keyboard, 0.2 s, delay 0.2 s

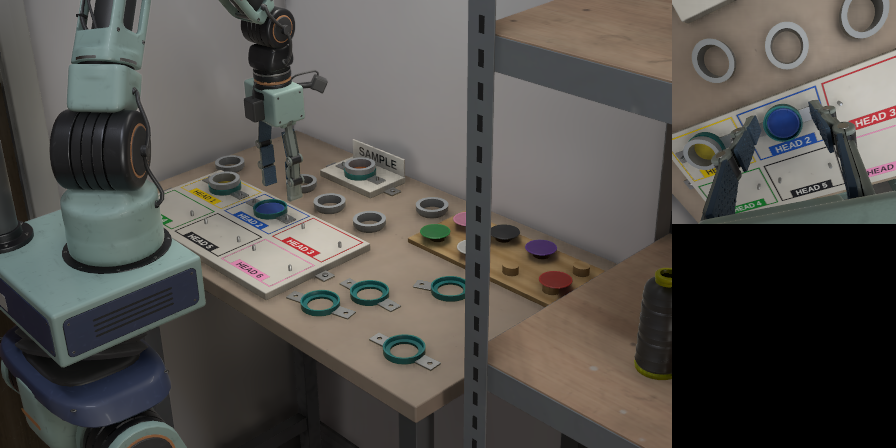R -132 807 1701, 1 100 1, 58 0 -81, 68. Base. Camera 876, -2 47 88, 100 5 0

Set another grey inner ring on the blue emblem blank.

> d27 f13 w9 e5
